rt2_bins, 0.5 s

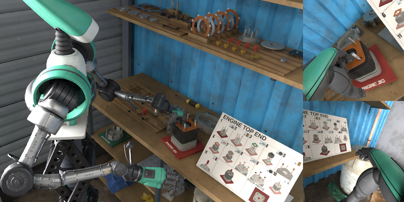R 383 -293 165, 51 29 -81, 84 -38 39, 96, tips 15 -21 118, 21 115 119, 4 116 120, -12 116 116, -28 111 97. L 498 71 151, 5 4 -100, -88 -47 -6, 55, tips 15 1 125, 15 -94 126, 6 -44 74, -10 -40 66, -21 -39 60. Base. Camera 184 -1098 1038, 13 84 -52, 99 -12 5

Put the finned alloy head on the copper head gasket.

0 128 128 128 128 128 128 1 128 128 128 128 128 128 128 128 128 128 128 128 128 128 128 134 133 138 128 128 128 109 128 128 128 128 128 128 128 128 128 128 128 128 128 128 128 128 128 128
